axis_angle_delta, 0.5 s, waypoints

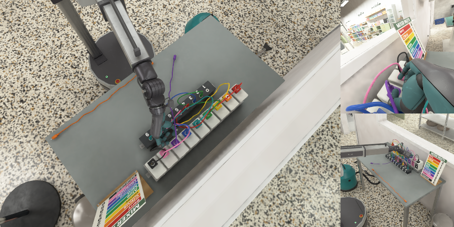R 942 -177 185, 73 28 -62, 27 -96 -10, 11, tips 17 26 104, 17 69 106, 6 36 86, -9 31 78, -18 32 70. Base. Camera 1008 -258 948, -20 18 -96, 61 79 2

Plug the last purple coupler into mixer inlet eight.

position: -9.2 2.6 7.9; rotation: -0.49 0.36 0.79 14.0; gripper: 0.7; thumb: 0.1 0.2 0.0; index: 0.0 -0.3 -0.1; middle: 0.1 0.0 0.0; ring: 0.0 0.0 0.0; little: 0.0 0.0 0.1
base: 0.0 0.0 0.0
